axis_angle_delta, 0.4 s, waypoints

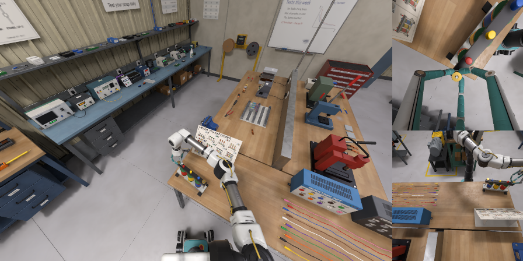R 604 123 172, -1 0 -100, -85 52 0, 17, tips 0 -16 198, 11 3 197, -7 17 198. Base. Camera 59 -6 1136, 68 -1 -73, -2 -100 0

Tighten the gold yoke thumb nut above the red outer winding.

position: 0.1 0.2 0.6; rotation: 0.23 -0.89 0.40 0.5; gripper: 2.0; thumb: 0.0 -0.2 0.0; index: 0.2 0.1 0.0; middle: -0.2 0.1 0.0
base: 0.0 0.0 0.0
